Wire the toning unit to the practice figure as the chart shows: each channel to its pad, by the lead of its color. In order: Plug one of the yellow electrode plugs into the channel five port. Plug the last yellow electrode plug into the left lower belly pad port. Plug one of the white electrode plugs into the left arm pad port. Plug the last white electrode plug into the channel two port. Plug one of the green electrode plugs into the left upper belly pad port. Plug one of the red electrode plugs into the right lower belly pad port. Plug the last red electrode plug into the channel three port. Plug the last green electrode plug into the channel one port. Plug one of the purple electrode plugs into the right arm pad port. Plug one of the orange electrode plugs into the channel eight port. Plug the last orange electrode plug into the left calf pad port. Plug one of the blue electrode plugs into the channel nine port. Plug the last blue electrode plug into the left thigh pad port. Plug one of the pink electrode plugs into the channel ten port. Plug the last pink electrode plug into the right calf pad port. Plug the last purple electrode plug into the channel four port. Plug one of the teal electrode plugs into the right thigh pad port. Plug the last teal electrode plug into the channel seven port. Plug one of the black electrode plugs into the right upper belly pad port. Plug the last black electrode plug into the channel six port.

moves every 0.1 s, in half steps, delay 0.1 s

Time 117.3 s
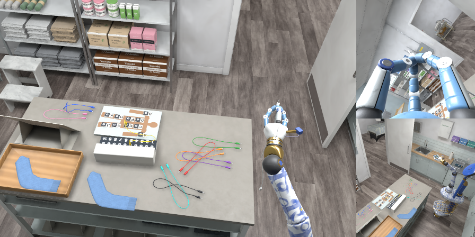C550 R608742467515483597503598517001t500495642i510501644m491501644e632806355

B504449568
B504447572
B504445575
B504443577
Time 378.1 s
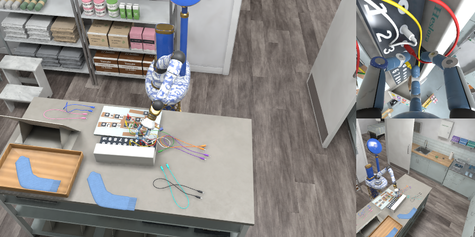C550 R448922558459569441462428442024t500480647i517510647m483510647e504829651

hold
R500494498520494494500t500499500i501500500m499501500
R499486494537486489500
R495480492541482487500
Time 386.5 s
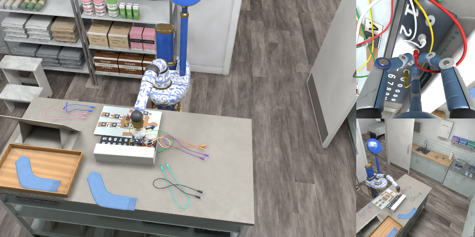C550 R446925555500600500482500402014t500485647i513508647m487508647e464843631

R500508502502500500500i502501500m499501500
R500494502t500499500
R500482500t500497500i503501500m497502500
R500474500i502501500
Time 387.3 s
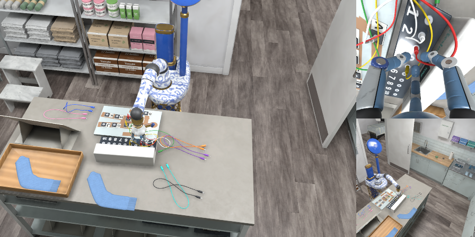C550 R447916555500600500483500402023t500481647i517509647m483510647e465840634

R546438494497466510500
R559462491496446518500
R564486493496434524500
R562506493498430528500
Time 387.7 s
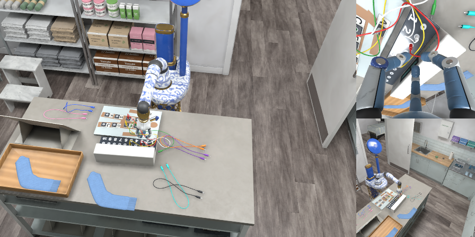C550 R457905553490599495515497401024t500480647i517510647m483510647e473835637

R558518493503430530500
R554524495505430532500
R548528496509432531500
R546530496511434533500
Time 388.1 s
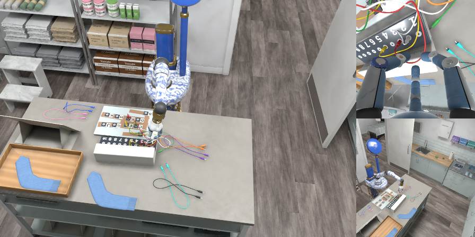C550 R469909552471595488564509423024t500480647i517510647m483510647e482834638

R544534496513434535500
R542536496517436535500
R540538497521438536500
R540542497523438538500
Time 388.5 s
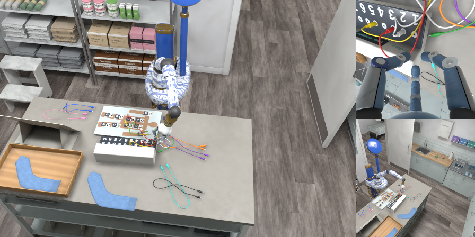C550 R478916550455587480586537465024t500480647i517510647m483510647e491838637

R542548496525440540500
R540552499527444540500
R538556497525452536500
R536554497520462528500
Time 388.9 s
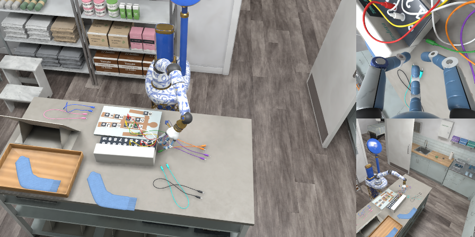C550 R487927549440576474575564514024t500480647i517510647m483510647e501847634

R526540498514476519500
R512518499
R502504500
hold
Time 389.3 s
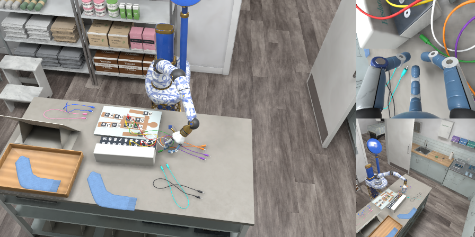C550 R491933548436571471564571530024t500480647i517510647m483510647e505852633

hold
R469506509
R441516517498498500500
R443526517
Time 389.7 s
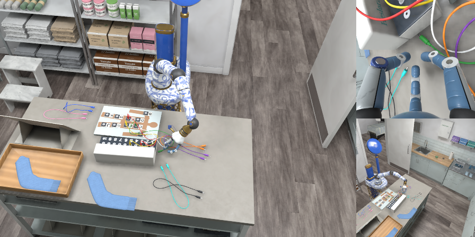C550 R486935549435571471564571530024t500480647i517510647m483510647e503849634

R461534513
R478534506500498500500
R490530503
R496526502
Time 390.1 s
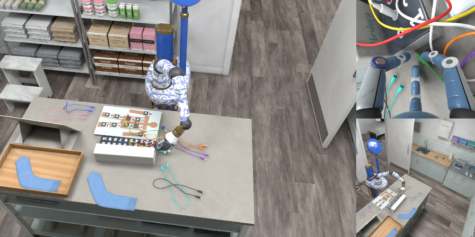C550 R479942552436571469564571530024t500480647i517510647m483510647e502849633

R498520500
R500512500
hold
Ri500505501m499505501
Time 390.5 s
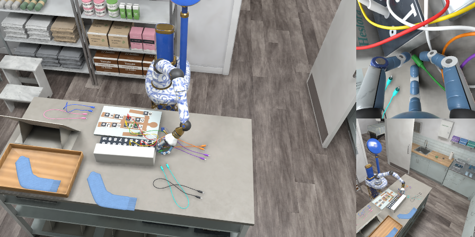C550 R479945552436570469564571530021t500480647i517506646m483506646e502851632

Ri500506501
Rm499507502
R500498500500502500500i500507502
R502492500i500508502m499508502
R504494502500502500500i501507502m499507502
R504500502t500504500i498501501m502501501
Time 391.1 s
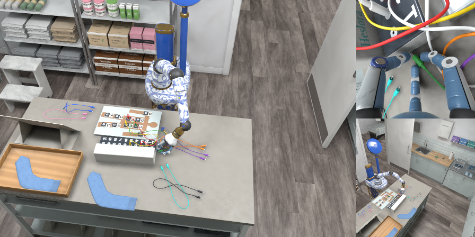C550 R479944552436570470564571530023t500480647i517511647m483511647e502850633

R502510500500502498500t500506500i496497500m504497500
R502516500t500506500i495496500m505496500
R500516500500500500500t500506500i495498500m505498500
Rt500505500i495500501m504500501
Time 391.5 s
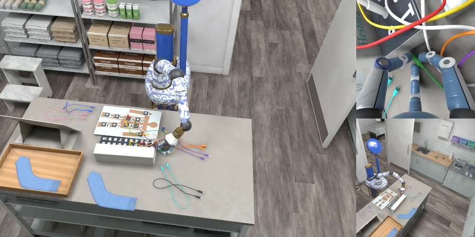C550 R480945552436571470565571529011t500486647i513504646m487504646e503851632

R498510500t500505498i493500498m506500498
Rt500516491i481493489m519493489
R496512498t500522487i474490482m526490483
Rt500518490i478492486m522492487
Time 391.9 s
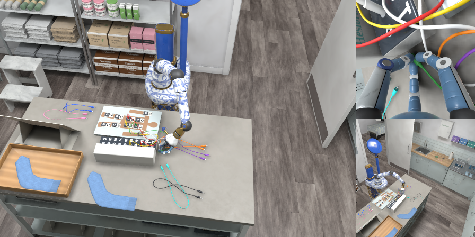C550 R480945552436570470564571529005t500489646i510501645m489502645e503851632

Rt500513493i485497492m515496492
Rt500508496i490500496m510500496
Rt500506498i493502498m507502498
R500510500
R500498500
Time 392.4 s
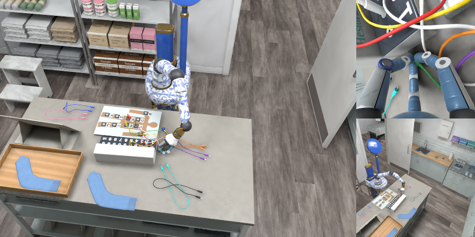C550 R480945552435570470564571529004t500489647i510500645m490500645e503852632

R498488500
R500478500
R500474500i492499497m507499497
R500482500t500504497i491498496m509498496
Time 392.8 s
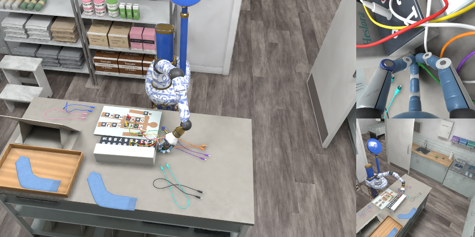C550 R480941552436571470565571529002t500493646i510503646m490503646e502849633

Rt500505497i490497495m510497495
Rt500497501i498503501m501502501
Rm502503501
Ri498503501m502503501
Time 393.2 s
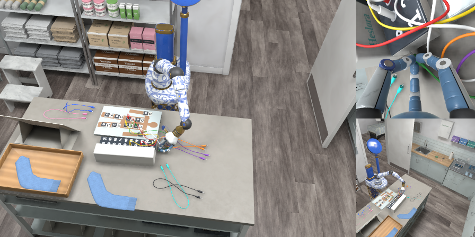C550 R480940552436571470565571529003t500491646i509505647m491505646e502848633

Ri499501500
Rm500499500
Ri500499500
hold
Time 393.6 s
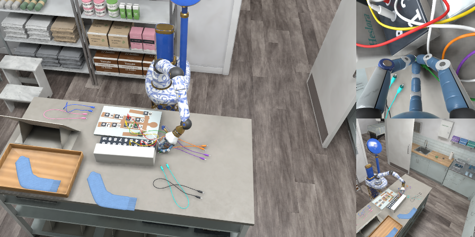C550 R480940552436571470565571529003t500490646i508506647m492505647e502848633

hold
hold
R500492500t500499500i501500500m499500500
R504482500t500497500i503501500m498501500
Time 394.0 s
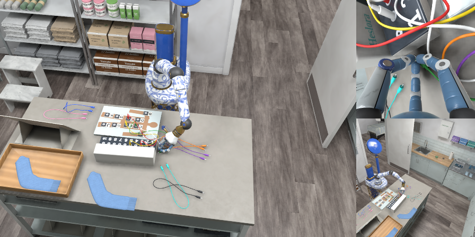C550 R480940552436571470564571529003t500490646i508505647m492505647e502848634

R521464492t500492500i507504500m493504500
R541452483t500491500i508505500m492505500
R552464480
R551482482
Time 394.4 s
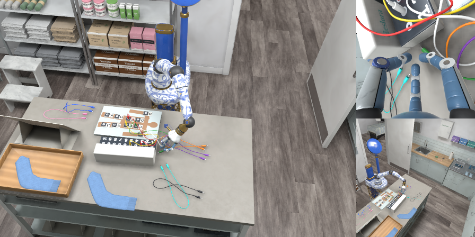C550 R487932549436571471565571529020t500481646i516509647m484509647e503848634

R531492487
R510498495
R500500500500500500500
hold
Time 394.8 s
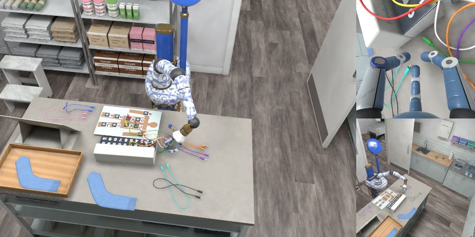C550 R491931548436571471565571529023t500480646i517510647m483510647e505851633

R494502501502500498500
R468512507509498483500
R445526513513496469500
R443534513515496467500
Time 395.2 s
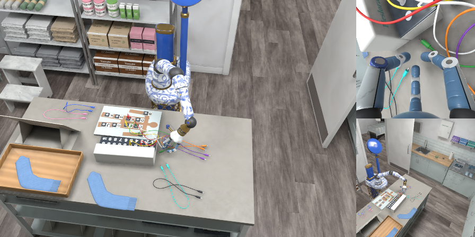C550 R485934549445579474572561534023t500480646i517510647m483510647e497846633

R459538510514496471500
R476538504507498483500
R488532501
R498526502
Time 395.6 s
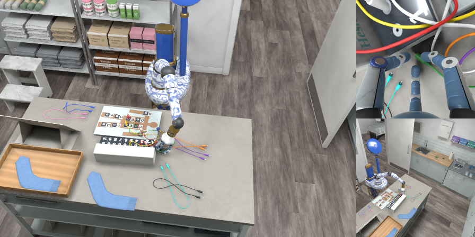C550 R479943550456587478578549539023t500480646i517510647m483510647e489846631

R500520502
R500512500
hold
Ri501503501m499503501
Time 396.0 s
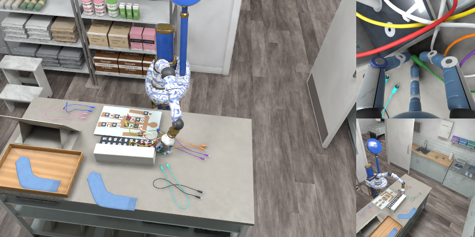C550 R480945551456587478578549538021t500480646i517507646m484507646e489847630

Ri501504501
Ri501505501m498504501
Rt500502500i499503501m501502501
R498510500t500505500i497501501m503501501
R498512500
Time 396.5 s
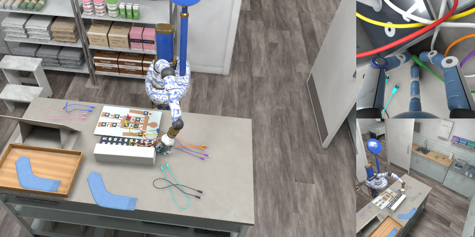C550 R480945551457587478578549538018t500482646i515507645m485507645e489847630

R498512500t500505500i497501501m503501501
R498512500t500499500i498501502m502501502
R498514500t500499500i502504502m502501502
R498514498502500500500t500505498i497501499m503501499
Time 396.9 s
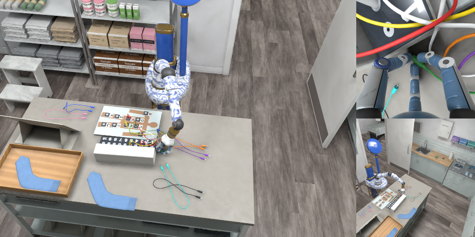C550 R480945551456587478578549538012t500483647i513504645m488503645e489847630

R496514498t500509497i494500498m505500498
Rt500508497i494501498m504501498
hold
Rt500508497i494500498m505500498
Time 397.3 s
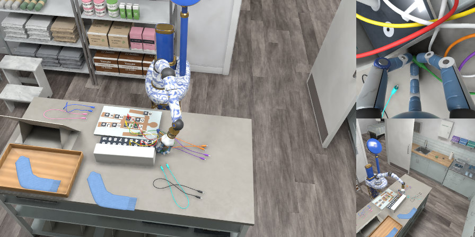C550 R480945551456587478578549539010t500485646i512504644m489504644e489847630

Ri493499498m506499498
R498510500t500509496i492498497m507498497
R498500500t500510496i491498497m508498497
R498486500i490497496m509497496
R500476500t500506497i494498497m506499497
R500474500t500501500i496500499m504500499
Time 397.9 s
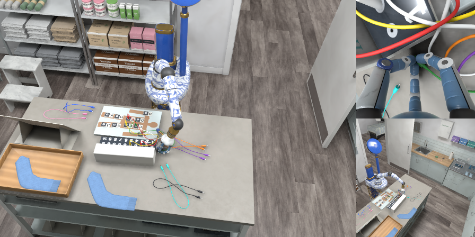C550 R479943551456587479578548539003t500492644i510504644m490503644e489846631

R500484500t500501500i495499498m505499498
Rt500502499i494498497m506499497
Rt500503498i492497496m508498496
Rt500504499i491497496m509497496
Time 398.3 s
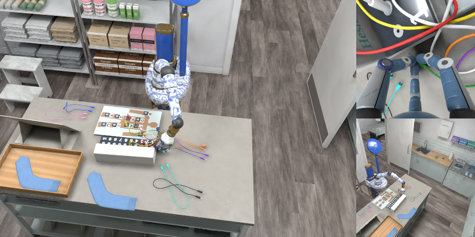C550 R479941551456587479578548539003t500493643i510504644m490504644e488845631

Rt500504498i490496495m510496495
R502498498t500505497i489496494m511496494
R505494484500494500500t500506497i488495493m512495493
R507494467500488500500t500507497i487495493m513495493
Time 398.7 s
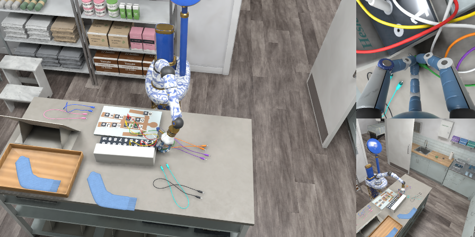C550 R480940549457587478578548540002t500493644i510504645m490503645e488846631

R507500459498486500500t500507496i486494492m514494492
R507508461498486500500t500508495i485493491m515493491
R506516473500488498500t500509495i484493490m516493490
R503522488500490498500t500509494i483493489m517493489
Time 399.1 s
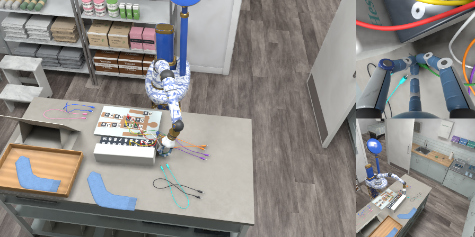C550 R482942541460588474573548548002t500494644i510503645m490503645e487851627

R502518496t500510494i482492488m518492488
R500514500
R500508500t500504496i488495492m512495492
Rt500494501i499502499m501502499
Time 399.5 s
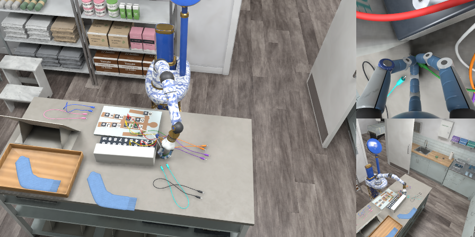C550 R482944540460588473572548549002t500493644i510503644m490503644e487852627

Rt500487503i507507502m492507502
Rt500486504i509509503m491509503
Rt500487503i509509503m490509503
Rt500496501
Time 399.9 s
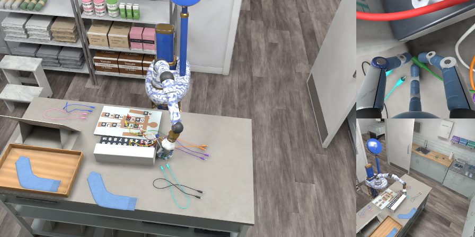C550 R482945540460588473572548549021t500479647i515507645m485507645e487852627

Ri506506503m494506503
Ri506506503m495506503
R500500500i506506503m495506503
R500498500i506506503m495506503
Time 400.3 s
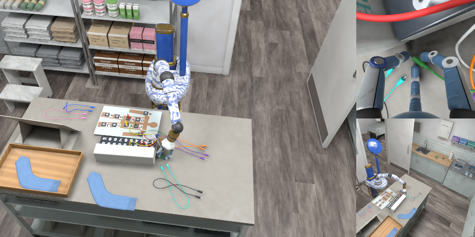C550 R482944540460588472572548549025t500478647i518510646m482510646e487852627

Ri505506502m495506502
R500498502t500501500
R500490502
R504480500498500504500t500502499i499500500m501500500
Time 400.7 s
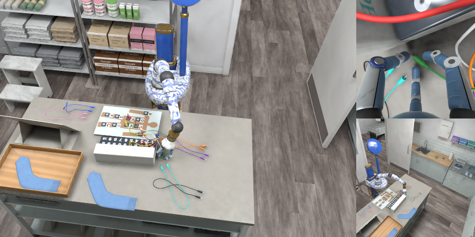C550 R482943541460588473572548550032t500479647i522514648m479514648e487851627

R526460498489500517500t500505498i493494497m507494497
R550448496480500528500t500511496i485489493m515489493
R560454495478500530500t500501500i498497499m503497499
R556468493482500526500t500496502i503501502m497501502
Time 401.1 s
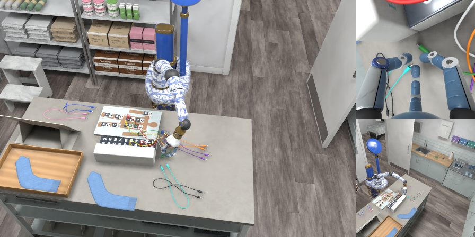C550 R490933539447576463563565543011t500486644i512507644m488507644e499850631

R534484495489500515500
R512496499497500506500t500497501
hold
hold
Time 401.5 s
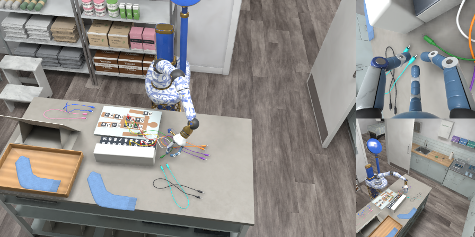C550 R495931539442571460558571540023t500480647i517510647m483510647e504852632

R471514509500498500500
R445528515500494500500
R447536512500492500500
R463540509
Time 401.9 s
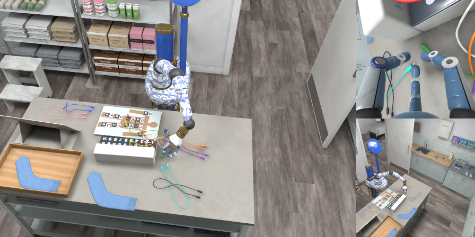C550 R486936541443570457557571542024t500480647i517510647m483510647e502849633

R480538506500498500500
R492532503
R498524502
R500520502
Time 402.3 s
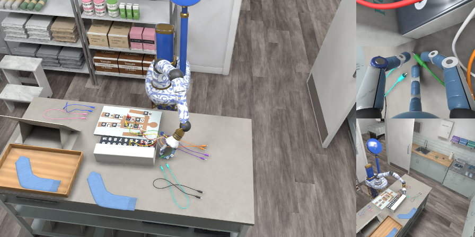C550 R483944541444570457556571543023t500480647i517510647m483510647e502852631

R500512500
Ri500503501
Ri500505501m500505501
hold
R498504500i500506502m499506502
R498498500i500507502m499507502
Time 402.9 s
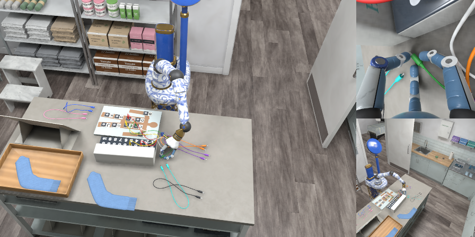C550 R484944542444570457556571542021t500480647i517506646m483507646e502852631

R500492500500498500500i500507502
R502494502i501507501m500506501
R502502502502498500500t500503500i498500500m502501500
R500510502t500505500i496496500m504496500
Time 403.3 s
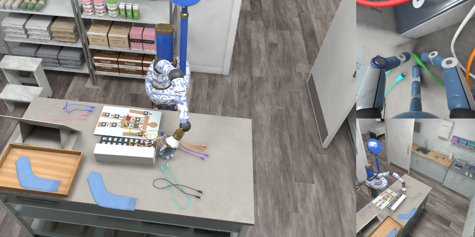C550 R484943542444570456556571543024t500480647i516512647m483512647e502851632

R498516500t500505500i496496500m504496500
R498514500t500505500i496498500m504498500
R498512500t500505500i496500501m504500501
Rt500503498i496501499m504501499
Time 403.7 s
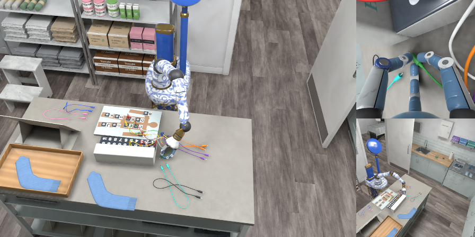C550 R484945542444571456555571544010t500487647i512503646m487503646e502852632

R498510498500500500500t500510494i487496493m513497493
Rt500518488i476491483m524491483
Rt500522486i472489478m528489478
Rt500520487m527490480
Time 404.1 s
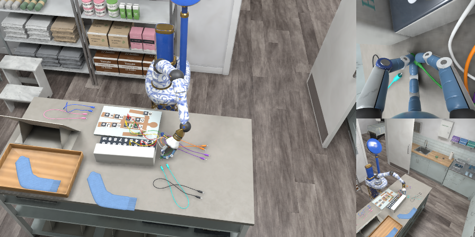C550 R484945542444570456555571543003t500491644i509500644m490500644e502852631

R498510500t500518489i474491481
Rt500518488i474490480
R498508500m526490481
R498498500
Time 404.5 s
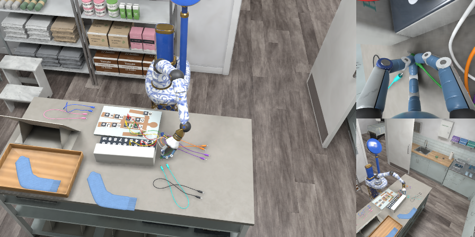C550 R484945542444570456555571543002t500492643i509500644m490500644e503852631

R498486500
R500476500
R500472500
R500482500
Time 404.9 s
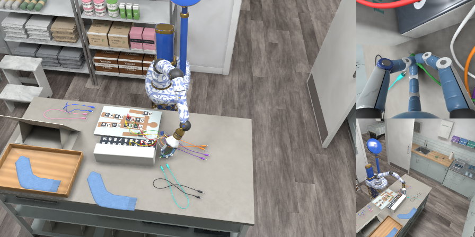C550 R484941542444571456555571544001t500494642i509501644m490501644e501849633

hold
hold
R502472506494508495500
R503448510487518489500
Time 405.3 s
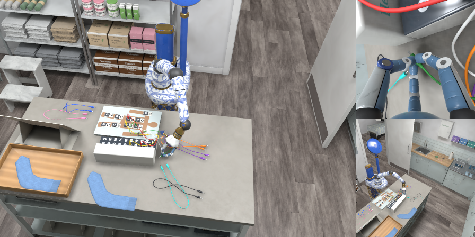C550 R484938542445571456558571541001t500494642i509501644m490501644e501847634

R503452510479532484500
R501468506472542478500
R500478504468546477500
R500478504468546477500t500516490m527489480
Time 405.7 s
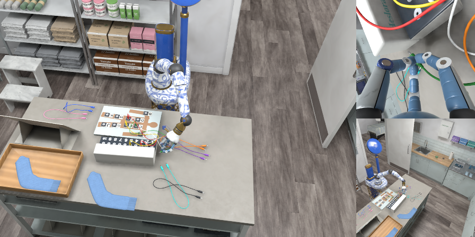C550 R484930544443571458576565507001t500494642i509501644m490501644e502843637

R502480504468546477500
R502482502466546477500
R502482502466546477500
R500482504468546477500
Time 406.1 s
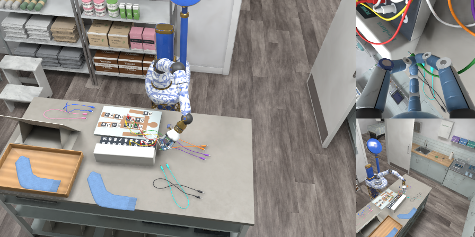C550 R485926545442571459581546464001t500494642i510501644m490501644e505842639

R500484504468546479500m526489480
R500484502466546479500
R500484502466546479500
R500484504466546479500i473489480m527489480
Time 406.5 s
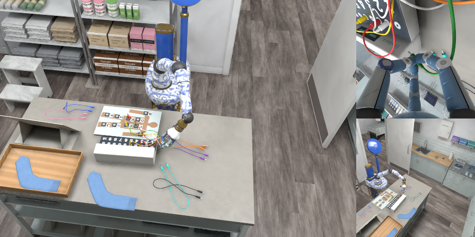C550 R485922546440571462567518428001t500494642i510501644m490502644e507842640

R500484504464546479500
R502484504464546479500t500516490
R502484506466546479500i473489479
R501484506466546481500
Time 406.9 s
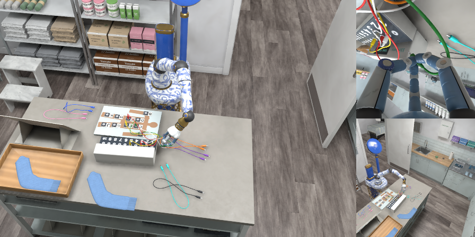C550 R485919547439571464538486409001t500495643i510501644m490502644e510842642

R501484506464546481500m527488479
R502484506464546481500
R501484508464546481500
R501486510464546481500t500516489
